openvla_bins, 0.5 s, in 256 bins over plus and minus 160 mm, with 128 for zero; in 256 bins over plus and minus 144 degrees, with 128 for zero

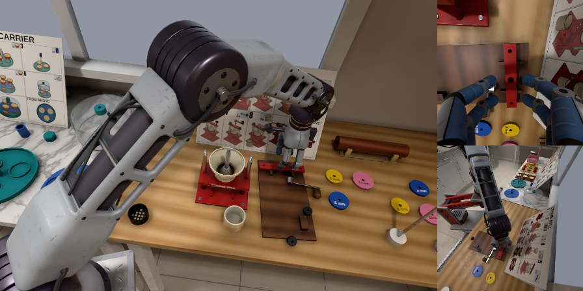R 210 41 828, -6 66 75, 5 -74 67, 39, tips 18 -28 147, 18 27 146, -18 27 147, -18 -28 146. Base. Camera 708, 7 -66 -75

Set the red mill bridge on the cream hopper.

128 131 133 128 128 128 77 128 130 128 128 127 128 128 126 128 128 129 128 128 128 128
